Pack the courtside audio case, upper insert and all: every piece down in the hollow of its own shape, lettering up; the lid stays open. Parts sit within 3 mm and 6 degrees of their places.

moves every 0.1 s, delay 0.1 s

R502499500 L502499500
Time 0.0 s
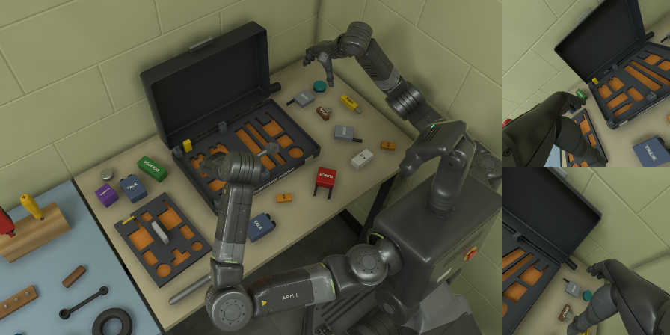C555 R548756517500600500441500580096t515488623i521606624m504606625r487607622l472604602e616765496 L478757417500600500559500420096t515512623i521394624m504394625r487393622l472396602e484753333

R502496499 L502496499
R502490499e499493497 L502490499e500497503
R502482498501500501500e499486493 L502483499501500501500e500492504
R503476498e500479491 L502477499e502485503
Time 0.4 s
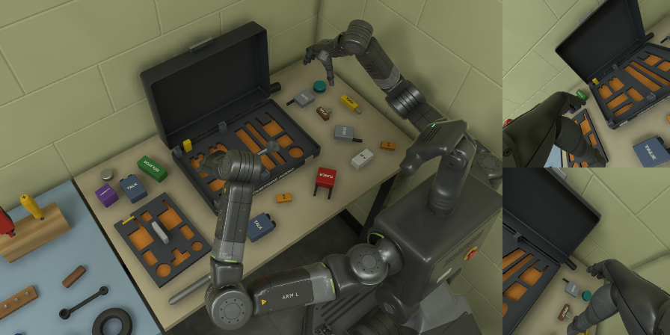C555 R548752517500600500441500580096t515488623i521606624m504606625r487607622l472604602e615762495 L478754417500600500559500420096t515512623i521394624m504394625r487393622l472396602e484752334

R503473499e499475490 L503473498e502481504
R502470500e498472490 L502469499e501479508
R501473500e498473491 L501473501e501480507
R501476501e500475492 L501475501e502480504
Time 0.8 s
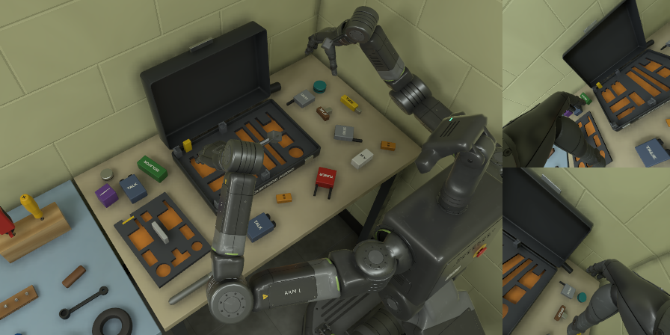C555 R549740516500600501441499580096t515488623i521606624m504606625r487607622l472604602e615751491 L479742416500600501559501420096t515512623i521394624m504394625r487393622l472396602e485743336

R501479501e500477493 L501477500e502480502
R501477500e500476493 L502476500e502480502
R501476499e499476493 L502476500e502480503
R501477500e500476494 L501477500e502480502
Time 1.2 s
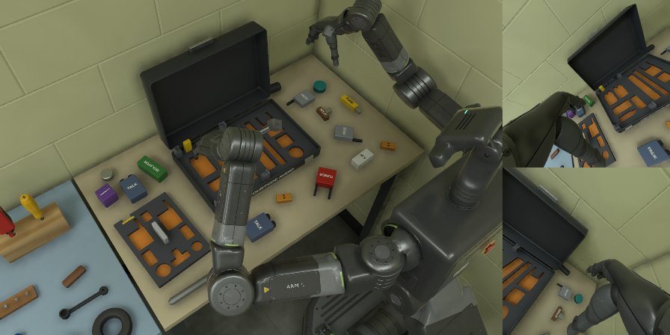C555 R549731517500600501441499580096t515488623i521606624m504606625r487607622l472604602e615741489 L479733416500600501559501420096t515512623i521394624m504394625r487393622l472396602e485735337

R501478500e500477494 L501477500e502480502
R502478501e499477494 L501477501e502480503
R502478500e498477494 L501477501e501481504
R501479500500500500500e498478495 L501478500e501481503
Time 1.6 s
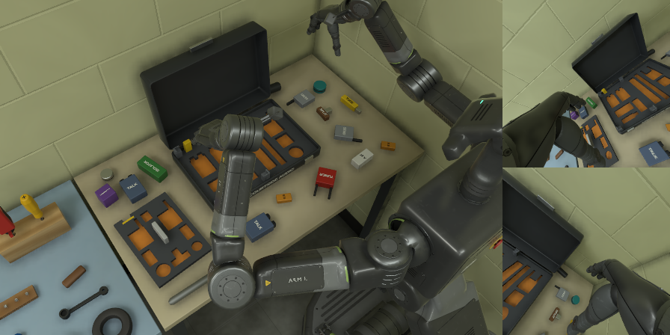C555 R549722517500600501441499581096t515488623i521606624m504606625r487607622l472604602e615732486 L478723417500600501559501420096t515512623i521394624m504394625r487393622l472396602e486727339

R501481500e498481495 L502481500499500500500e501484503
R501486500e498485496 L502485500e501487502
R502493500499500500500e498493497 Le501495502
Re498499498 L501498500500500500500
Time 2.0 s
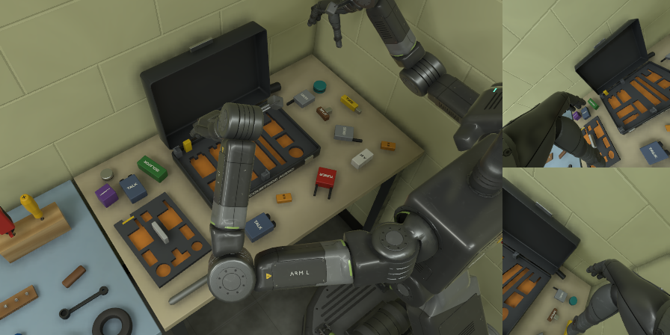C555 R548717517500600500441500580096t515488623i521606624m504606625r487607622l472604602e615726485 L478718417500600500559500420096t515512623i521394624m504394625r487393622l472396602e486722339

R502499500500500500500
hold
hold
hold
B502504500
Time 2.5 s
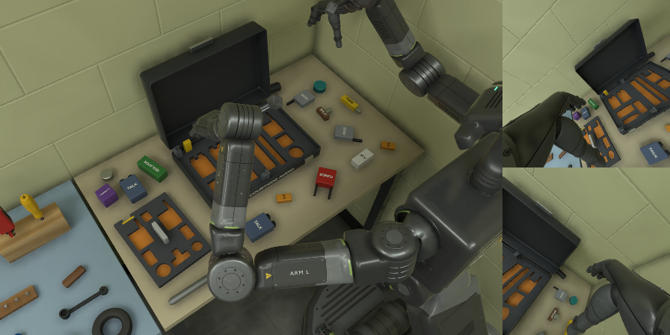C555 R548717517500600500440500580096t515488623i521606624m504606625r487607622l472604602e614726484 L478718417500600500559500420096t515512623i521394624m504394625r487393622l472396602e486722339

B507513500
B514524499
B521535498
B527544498
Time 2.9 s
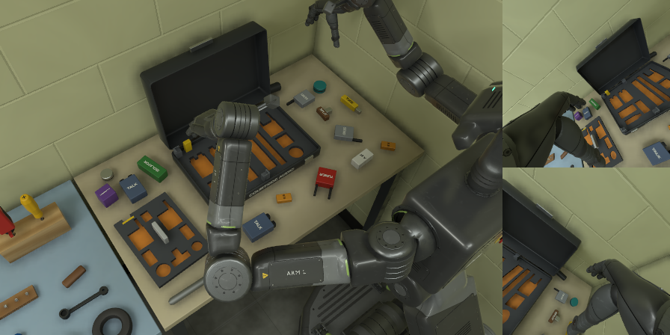C555 R543717516499600500441500581096t515488623i521606624m504606625r487607622l472604602e604726483 L472717416499600500559500419096t515512623i521394624m504394625r487393622l472396602e476722339

B531552498
B533556498
B533556498
L502498499 B531553498
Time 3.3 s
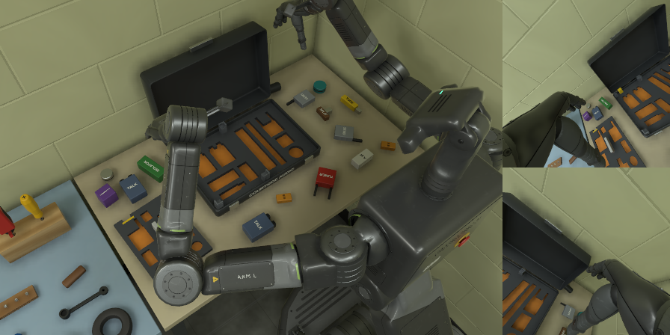C555 R516717514500600500441500581096t515488623i521606624m504606625r487607622l472604602e579726481 L445718415500600500559500419096t515512623i521394624m504394625r487393622l472396602e450722337

B528549498
B525543498
B520534499
B514523499
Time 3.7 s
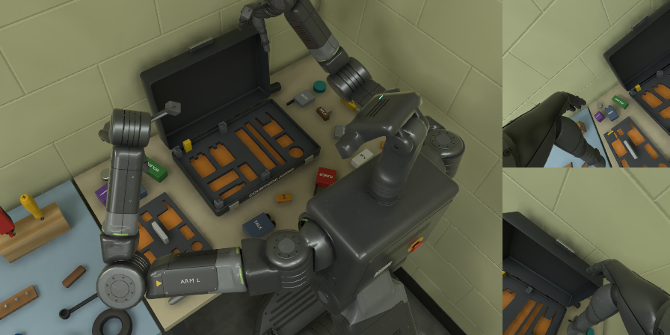C555 R494717512500600500442500581096t515488623i521606624m504606625r487607622l472604602e558726479 L422718413500600500558500419096t515512623i521394624m504394625r487393622l472396602e428722336

B506511500
hold
hold
hold
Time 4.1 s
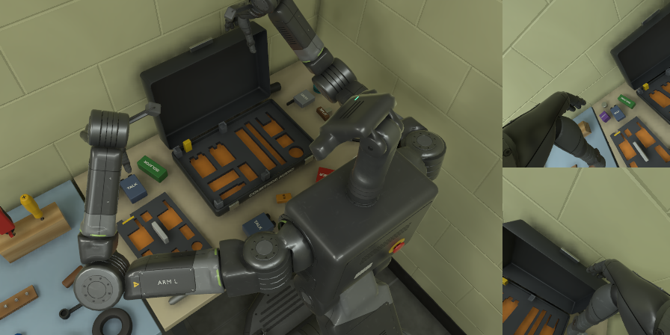C555 R489717512500600500442500581096t515488623i521606624m504606625r487607622l472604602e555727479 L418718412500600500558500419096t515512623i521394624m504394625r487393622l472396602e425722336

hold
hold
hold
hold
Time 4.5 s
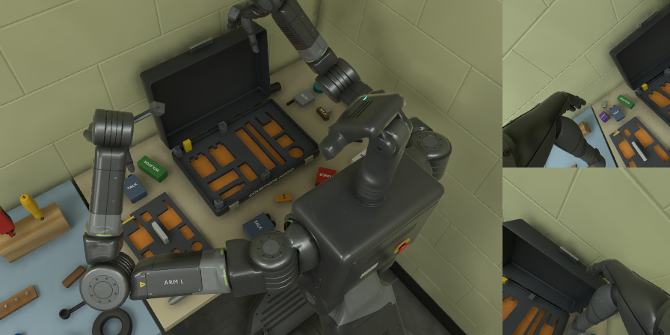C555 R489717512500600500442500581096t515488623i521606624m504606625r487607622l472604602e555726478 L417718412500600500558500419096t515512623i521394624m504394625r487393622l472396602e425722335

hold
hold
hold
hold
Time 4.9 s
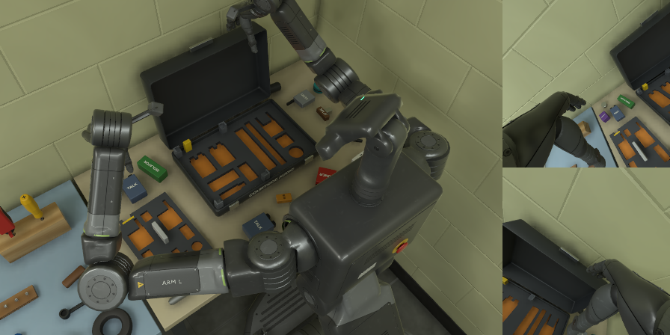C555 R489717512500600500442500581096t515488623i521606624m504606625r487607622l472604602e555726478 L418718412500600500558500419096t515512623i521394624m504394625r487393622l472396602e425722335

Lr500504501
Li501500500m501500500r500524499l501512505
Li502500500m502500500r501557481l504543504
Li502500500r502559455l507562480
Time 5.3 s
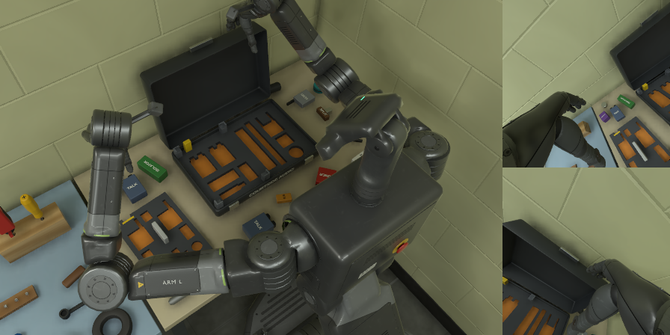C555 R489717512500600500442500581096t515488623i521606624m504606625r487607622l472604602e555726478 L418718412500600500558500419096t515512623i522395624m505394625r487411622l473404606e425722335

Lr503536450l505548456
Lr501510468l502520458
Ll500501477
Lr500500498l501500495
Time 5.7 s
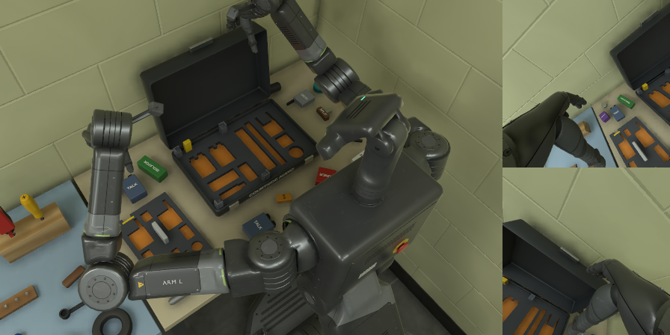C555 R489717512500600500442500581096t515488623i521606624m504606625r487607622l472604602e555726478 L418718412500600500558500419096t515512623i523394624m506394625r490460570l478462565e425722335

Lt500496501i500507501m500504500r500499497l501500497
L502499499t500491501i500512501m500509500
L504499497500501500500t500489501i501514501m500512500l500499498
L507499495500503500500t500487500i501512500m500512500r500500499
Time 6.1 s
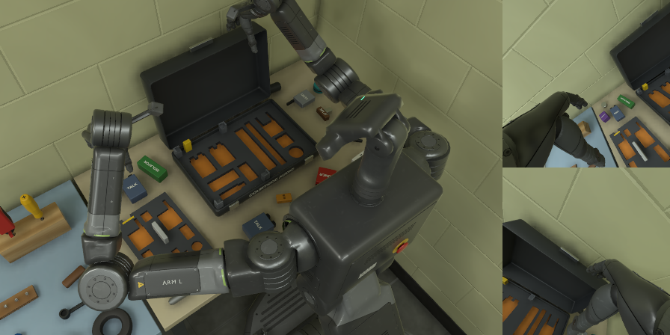C555 R489717512500600500442500581096t515488623i521606624m504606625r487607622l472604602e555726478 L418718412500600500558500419088t515506624i523405626m506400625r490460567l479461560e425722335

L509499492500506500500t500488500i500511500m500512500
L512498490500513500500t500488500i500511500m500512500
L513498488500520500500t500487500i500511500m500512500
L514499488500526500500t500490500i500505500m500510500
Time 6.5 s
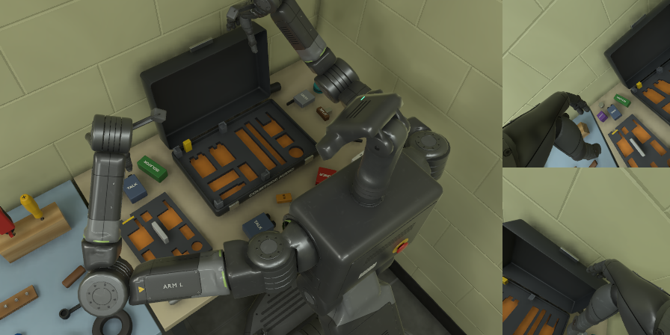C555 R489717512500600500442500581096t515488623i521606624m504606625r487607622l472604602e555726478 L421718409500600500547500412058t515490624i524419626m506416625r490460566l479461560e426723330

L514499488500531500500t500497500i500504500m500505500
L513498488500537500500t500497500m500503500
L513498488500541500500i500503500r500500499
L514499489500546500500t500501500i500500499
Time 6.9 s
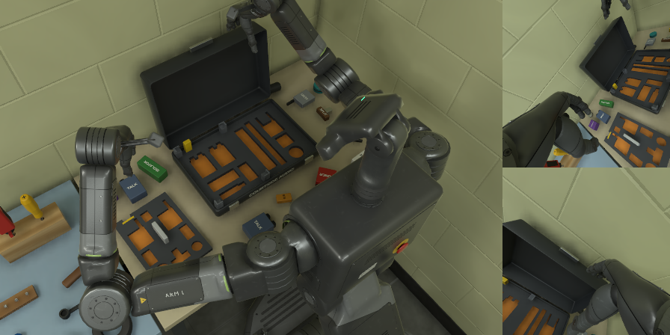C555 R489717512500600500442500581096t515488623i521606624m504606625r487607622l472604602e555726478 L426718404500600500502500400044t515483624i524425626m506424625r490460566l479461560e427724326

L514499489500549500500t500499500i500499500e498500510
L513499489500551500500i500499500e498493509
L514499488500553500500e497483511
L514499488500553500500e497478512
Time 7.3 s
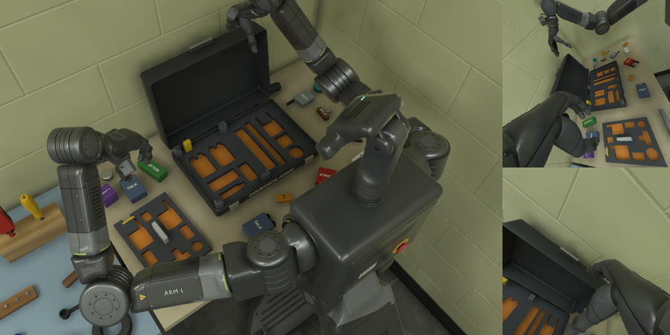C555 R489717512500600500442500581096t515488623i521606624m504606625r487607622l472604602e555726478 L431718399500600500437500422043t515482624i524424625m506424625r490460566l479461560e426722330

Re499499500 L513498488500550500500e498477512
Re500498500 L510498491500540500500e500475506
Re499499500 L508499494500530500500e502471499
L507499494500524500500e504466495
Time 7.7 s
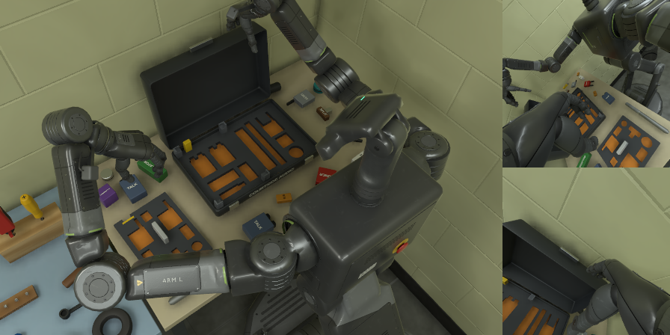C555 R489717512500600500442500581096t515488623i521606624m504606625r487607622l472604602e555726478 L435718395500600500403500475042t515482624i524425625m506424625r490460566l479461560e426711332

L508499494500524500500e506464495
L508501494499525500500e508461497
L508503494499525501500e510460500
L508503494500526500500e513459500
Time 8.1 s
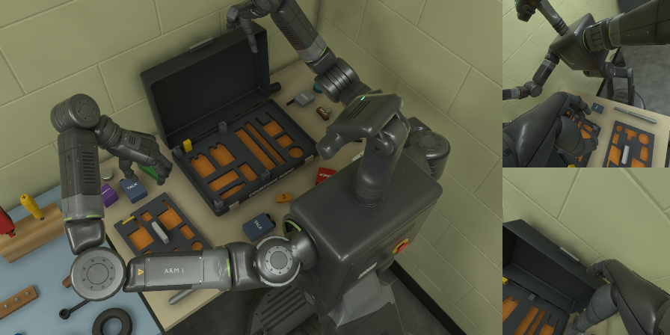C555 R489717512500600500442500581096t515488623i521606624m504606625r487607622l472604602e555726478 L438718393500600500401500510042t515482624i524425625m506424625r490460566l479461560e429695331

L509507492500528500500e514461502
L511515490500532500500e513467504
L513524488500535500500e508480505
L513533488499534500500e500499504
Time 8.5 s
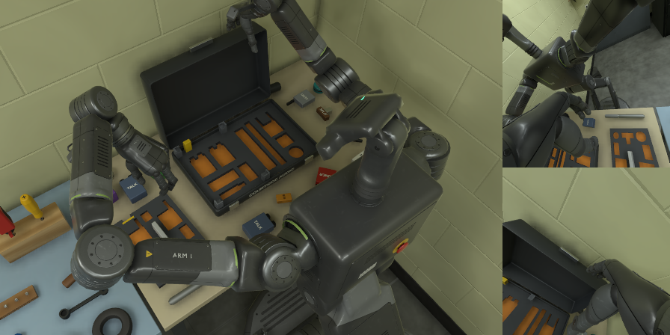C555 R489717512500600500442500581096t515488623i521606624m504606625r487607622l472604602e555726478 L442723390500600500414500551042t515482624i524425625m506424625r490460566l479461560e434683332

L512539488499529500500
L512545488500522500500
L513549488500516500500e493517498
L514553488500509500500e493518497
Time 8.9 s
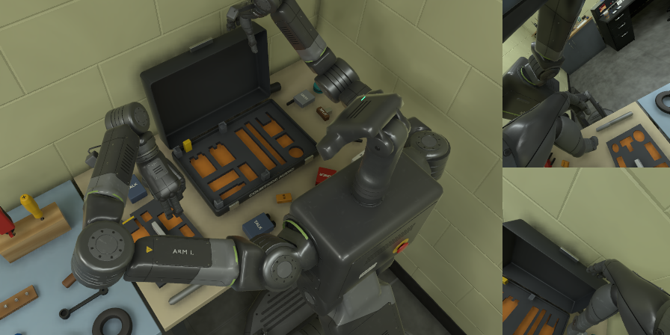C555 R489717512500600500442500581096t515488623i521606624m504606625r487607622l472604602e555726478 L446741385500600500439500579042t515482624i524425625m506424625r490460566l479461560e431689332

L514555488e493520496
L514557488500501500500e492526497
L513557489e492529499
L513557489e492533499
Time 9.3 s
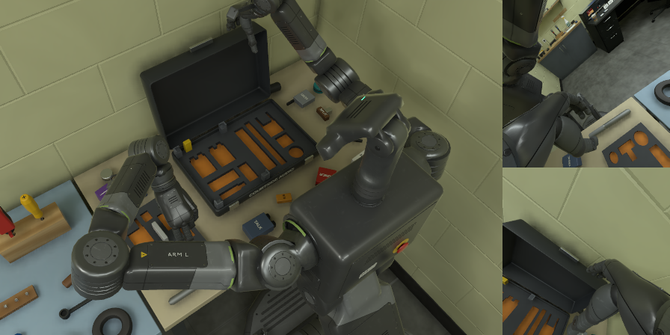C555 R489717512500600500442500581096t515488623i521606624m504606625r487607622l472604602e555726478 L451761381500600500444500583042t515482624i524425625m506424625r490460566l479461560e429695331

L513554489e493533497
L514552488e495532500
L514550488e496532499
L513545488
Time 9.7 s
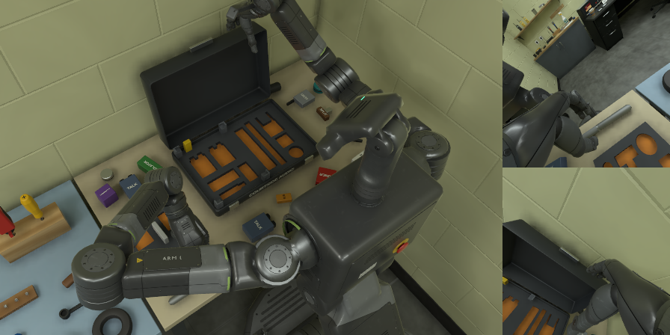C555 R489717512500600500442500581096t515488623i521606624m504606625r487607622l472604602e555726478 L456787375500600499444501583042t515482624i524425625m506424625r490460566l479461560e426712332

L512540489
L511533490e500520501
L509526492
L506517495
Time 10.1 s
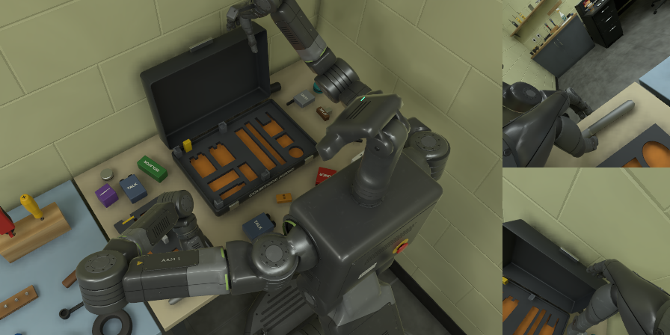C555 R489717512500600500442500581096t515488623i521606624m504606625r487607622l472604602e555726478 L461804371500600499444501583042t515482624i524425625m506424625r490460566l479461560e425720332

L503510498
hold
hold
hold
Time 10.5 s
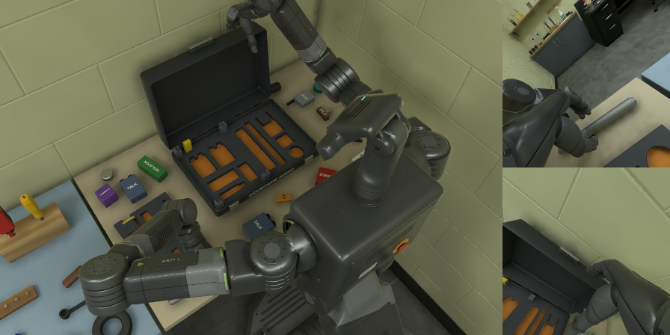C555 R489717512500600500442500581096t515488623i521606624m504606625r487607622l472604602e555726478 L462808370500600500444500583042t515482624i524425625m506424625r490460566l479461560e425722333

hold
hold
L502498500
hold
L502498500
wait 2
L501505499501499500500t500498500i500502500m501502500
L500511498501498500500t500495500i500505500m501505500
